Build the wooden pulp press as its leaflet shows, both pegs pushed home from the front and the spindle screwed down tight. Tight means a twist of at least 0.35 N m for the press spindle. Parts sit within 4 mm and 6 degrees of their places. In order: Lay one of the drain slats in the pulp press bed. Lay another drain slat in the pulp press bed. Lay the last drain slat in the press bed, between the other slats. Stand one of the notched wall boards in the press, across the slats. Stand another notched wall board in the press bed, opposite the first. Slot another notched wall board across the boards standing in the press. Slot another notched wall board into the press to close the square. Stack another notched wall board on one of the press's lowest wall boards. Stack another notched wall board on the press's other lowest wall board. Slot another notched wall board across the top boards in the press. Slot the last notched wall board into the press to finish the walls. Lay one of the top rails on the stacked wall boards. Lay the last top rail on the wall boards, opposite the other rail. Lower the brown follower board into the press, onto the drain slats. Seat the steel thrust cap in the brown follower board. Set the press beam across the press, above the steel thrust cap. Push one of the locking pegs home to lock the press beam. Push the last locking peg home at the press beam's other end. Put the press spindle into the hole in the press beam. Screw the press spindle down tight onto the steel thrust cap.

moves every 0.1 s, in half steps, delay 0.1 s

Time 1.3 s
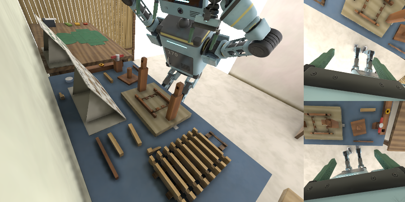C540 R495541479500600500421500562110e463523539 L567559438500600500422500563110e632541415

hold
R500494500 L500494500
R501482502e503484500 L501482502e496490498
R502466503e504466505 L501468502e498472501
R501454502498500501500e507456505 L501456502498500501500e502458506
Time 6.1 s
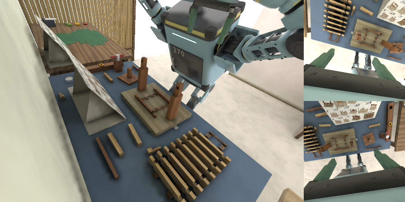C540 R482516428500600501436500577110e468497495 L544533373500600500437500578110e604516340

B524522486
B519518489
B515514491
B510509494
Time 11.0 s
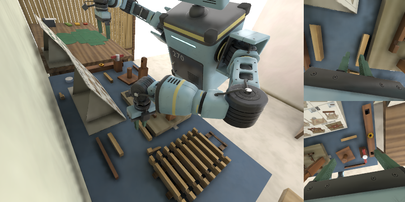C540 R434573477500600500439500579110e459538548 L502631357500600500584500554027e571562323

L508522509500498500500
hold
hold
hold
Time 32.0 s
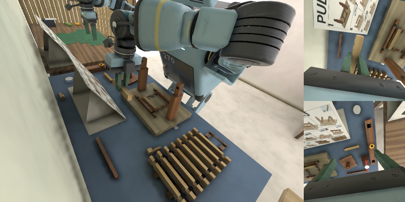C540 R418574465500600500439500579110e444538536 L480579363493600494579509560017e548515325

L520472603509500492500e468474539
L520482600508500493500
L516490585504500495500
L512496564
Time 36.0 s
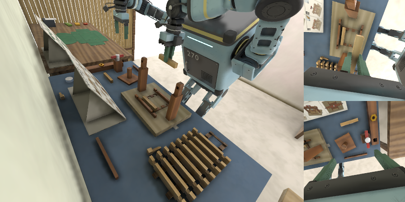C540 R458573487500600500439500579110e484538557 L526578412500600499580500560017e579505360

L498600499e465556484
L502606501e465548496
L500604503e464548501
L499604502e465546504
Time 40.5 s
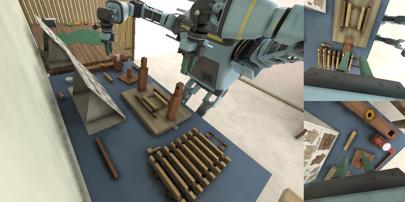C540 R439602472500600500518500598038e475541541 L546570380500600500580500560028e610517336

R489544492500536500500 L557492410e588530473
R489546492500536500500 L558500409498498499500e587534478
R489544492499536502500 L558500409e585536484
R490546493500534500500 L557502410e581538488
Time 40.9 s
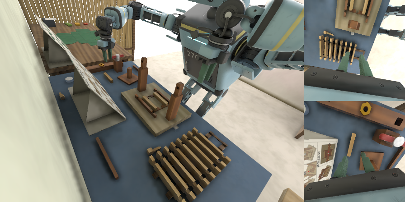C540 R437612470500600500545500589038e473544538 L558568360500600500580500560028e630524331

R490548493500534500500 L557502410e575540494
R490548493500536500500 L558502409501500498500e571538498
R492548494500536500500 L557502410e563536502
R492546494499534502500 L556504412e556534505
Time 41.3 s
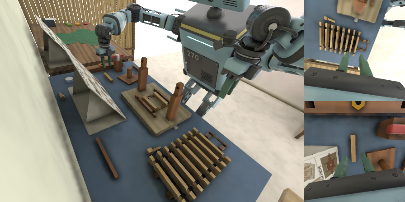C540 R435623469501600500568500574038e471548534 L571568340500600501580500560028e646533330

R494550495499530502500 L552510417e548532506
R495554496500518500500 L540522437
R497554498500506500500 L523530462
R497532498 L510520483
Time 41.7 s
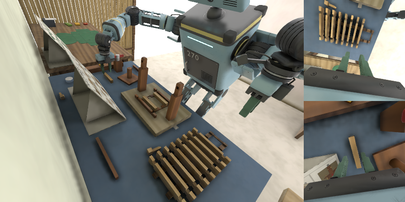C540 R434635468500600500578500563038e470552530 L580573326500600501580500560028e654539332

hold
R500500500
hold
R502504501
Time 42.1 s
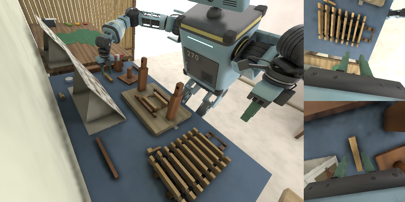C540 R434636468500600500578500563038e470553530 L580573326500600500580500560028e655540332

R507516500
R513532500
R510536497e497508490
R502532497
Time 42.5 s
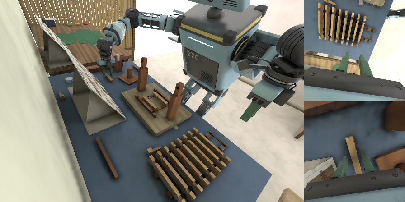C540 R436642467500600500578500563038e470554529 L580573326500600500580500560028e655540332

R500518500
L500500500
R500500500
hold
R500500500500498500462
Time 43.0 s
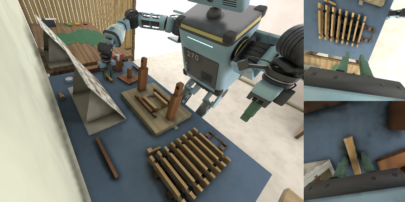C540 R436644467500600500578500563038e470555528 L580573326500600500580500560028e655540332

R500500500
hold
hold
hold
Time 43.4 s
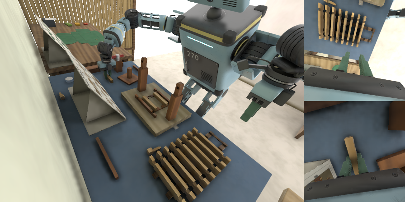C540 R436644467500600500577500564017e470555529 L580573326500600500580500560028e655540332

hold
Re500492497
Re497482488
Re496474482
R501500498e498470483
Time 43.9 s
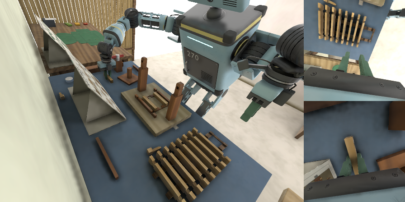C540 R436644467500600500577500564017e469552526 L580573326500600500580500560028e655540332

Re498474483
Re499472482 L500500500
hold
hold
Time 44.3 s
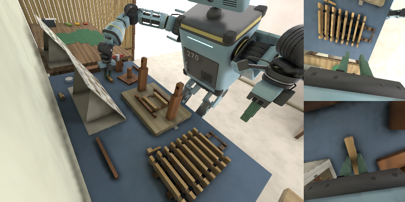C540 R436644467500600500577500564017e469546523 L580573326500600500580500560028e655540332

hold
hold
R505466496
R513428490e509482532
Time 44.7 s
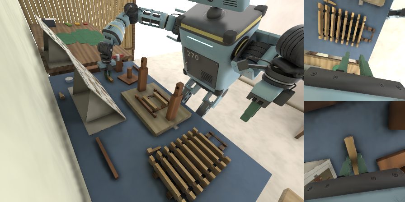C540 R436641467500600500577500564017e469545524 L580574326500600500580500560028e655540332

R526408479e506490535
R539408472500502500500e506488525
R545408464e506476509
R551410458e505464496
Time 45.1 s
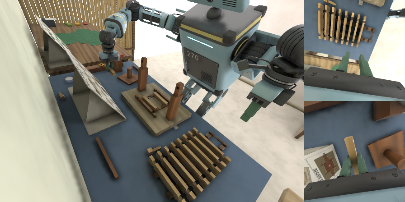C540 R444620461499600499578501563017e471541530 L580573326500600500580500560028e655540332

R557418458
R558418456501502498500
R560420453
R562424451
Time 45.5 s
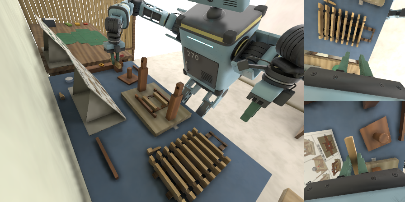C540 R457602451499600500578501562017e472533526 L580573326500600500580500560028e655540332

R562426451e508454463
R564426451e510452460
R570430447e511456456
R571436446e513456452
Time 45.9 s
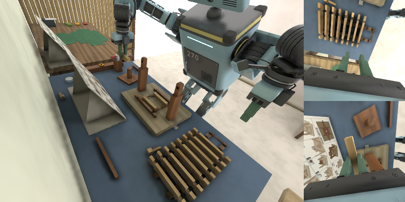C540 R471586440500600500578500562017e474523517 L580573326500600500580500560028e655540332

R573442442498502499500
R576450442
R580458437
R581470436e524466428
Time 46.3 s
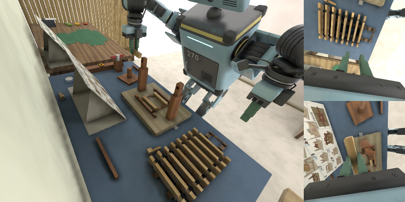C540 R488575427500600500579500561017e478515504 L580573326500600500580500560028e655540332

R584486435e528472423
R586504435e527484420
R578532439500502500500e523498422
R567558448e518510429
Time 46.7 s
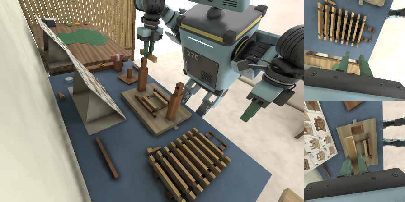C540 R507576413500600500579500561017e484511486 L580573326500600500580500560028e655540332

R550584460e510526437
R537598470e502536447
R524604481e498542456
R514606488e496548462
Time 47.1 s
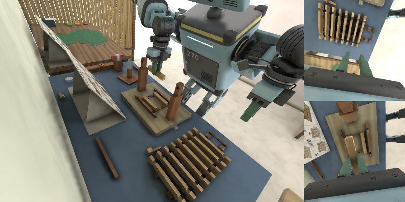C540 R516596406500600500579500561017e485518473 L580573326500600500580500560028e655540332

R508610493498502499500e495550466
R502608497
R500604500
R500598500
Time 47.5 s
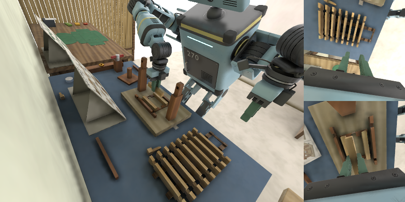C540 R517620405501600500580499560017e484530466 L580573326500600500580500560028e655540332

R500572500
R500548500
R499524502
hold
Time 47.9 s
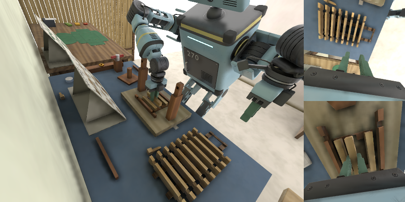C540 R517632405500600500580500560017e484537463 L580573326500600500580500560028e655540332

hold
hold
R509502502502500501500
R515504504
R512504504
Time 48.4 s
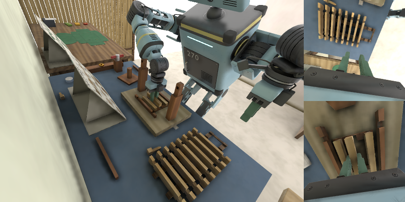C540 R518632406500600500580500560017e484537462 L580573326500600500580500560028e655540332

hold
hold
hold
R500502500501498498500
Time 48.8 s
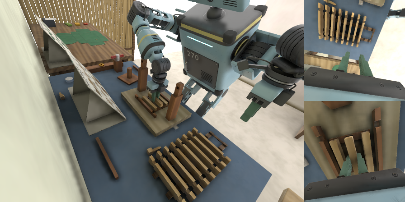C540 R519633406500600500580500560017e484537462 L580573326500600500580500560028e655540332

R500504500
R500508500501498498500
R500510500
R500510500
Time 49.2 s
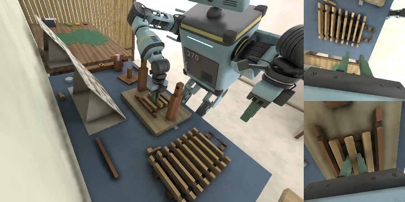C540 R519634406501600501579498561017e484539462 L580573326500600500580500560028e655540332

R498510499
R500512500
R500498500
hold
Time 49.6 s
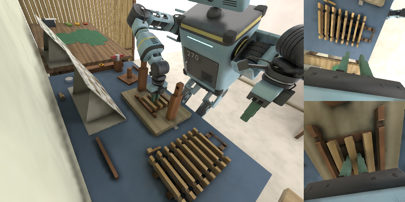C540 R519636406501600501579498561017e484540462 L580574326500600500580500560028e655540332

hold
hold
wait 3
R497502500500502500500
R497504500
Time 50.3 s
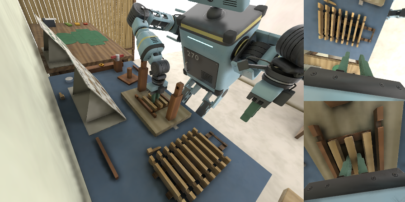C540 R519635406501600501579498561017e484539462 L580573326500600500580500560028e655540332

hold
R498502499
R498504499
R498504499500502500500
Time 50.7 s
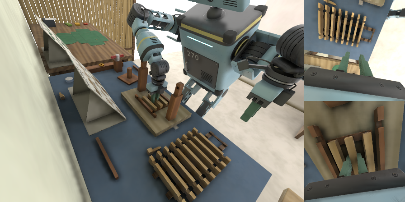C540 R519636406501600501579498561017e484540462 L580573326500600500580500560028e655540332

hold
hold
R497502500
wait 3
R498502499502502501511
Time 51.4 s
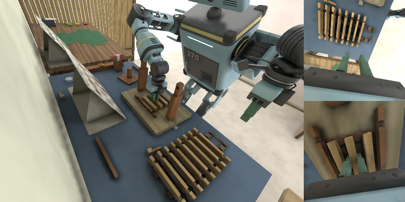C540 R519636406502600501580498561017e484540462 L580573326500600500580500560028e655540332

hold
hold
hold
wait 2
R499464502 L509526512
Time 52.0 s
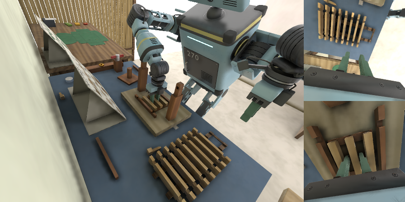C540 R519636406501600502580498560028e484540462 L580573326500600500580500560028e655540332

R498428503 L518554523502500501500
R494408511 L519576524508500506500
R487402520 L512590521514500511500
R478402529500500500500e488436559 L507598518516500512500
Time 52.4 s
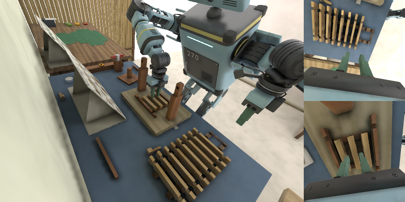C540 R517620408501600501580498560028e482530469 L583587330497600505580500560028e662547334

R472406537 L505600514515500514500
R470406540500500500500 L505600514516500515500
R470408543 L503598512518500513500
R469408542 L503596510514500511500
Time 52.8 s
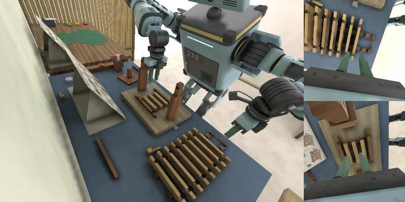C540 R511597417501600501580499560028e480518484 L584612334486597519580500560028e668553337

R469408542e501460568 L501592508512500511500
R469410544500500500500 L501576506507500508500
R468412546e495486566 L502556501
R459426554e484510571 L500530500
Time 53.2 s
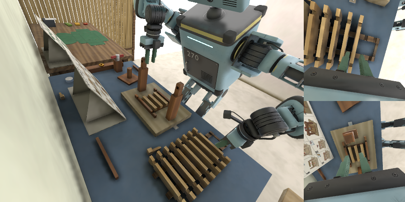C540 R505579426500600500580500560028e479512500 L584628335481595525580500560028e668556336

R448444566e478530576
R441470578e481536586
R438490583e490532590
R435498586e499528592
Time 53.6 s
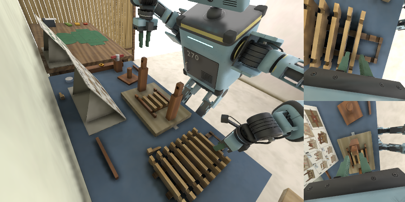C540 R493568441501600500580499560028e476519519 L584630335481595525580500560028e668556336

R436500585
R436502585
R435502584500500503500
R436500585
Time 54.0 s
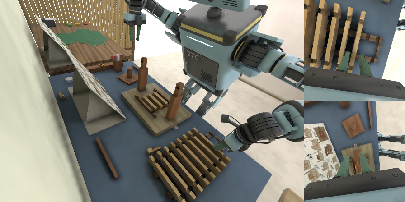C540 R479568460501600500580500560028e477527538 L584630335481595524580501560028e668555336

R436500585e522532571
R438504583500500500500e524532565
R441510578e520534553
R457522558e516530539
